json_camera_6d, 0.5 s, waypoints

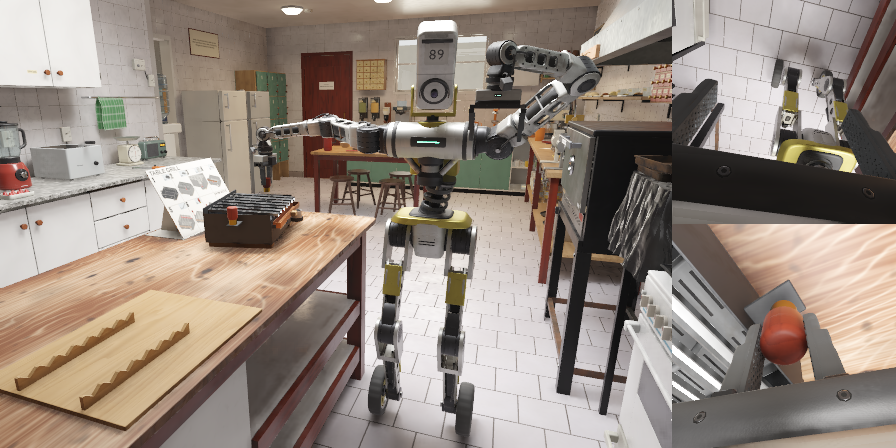R -307 -186 1984, 0 96 27, 44 -24 87, 34. L 426 -234 1202, 1 96 27, -93 -9 35, 110. Base. Camera 527, -1 -96 -27
{"right": {"position": [-0.307, -0.186, 1.984], "rotation": [-0.899, -0.114, 0.423, 0.438, -0.241, 0.866], "gripper": 0.034}, "left": {"position": [0.426, -0.234, 1.202], "rotation": [-0.358, 0.252, -0.899, -0.934, -0.090, 0.346], "gripper": 0.110}, "base": [0.000, 0.000, 0.000]}

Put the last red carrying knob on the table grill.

{"right": {"position": [-0.306, -0.164, 1.990], "rotation": [-0.899, -0.115, 0.423, 0.438, -0.241, 0.866], "gripper": 0.024}, "left": {"position": [0.426, -0.234, 1.202], "rotation": [-0.358, 0.252, -0.899, -0.934, -0.090, 0.346], "gripper": 0.110}, "base": [0.000, 0.000, 0.000]}
